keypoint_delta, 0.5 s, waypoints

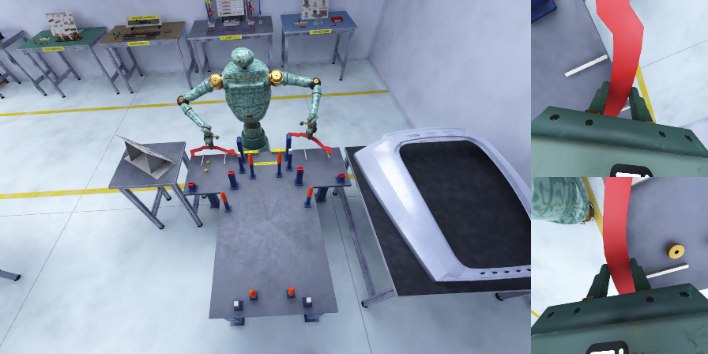R -540 1397 1400, -2 100 1, -7 0 -100, 36. L 330 1333 1424, 4 100 8, 55 -9 83, 36. Base. Camera 1481, -3 80 60, 100 4 0

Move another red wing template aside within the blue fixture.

R503555504496500524500499474 L562580510462507481519497482
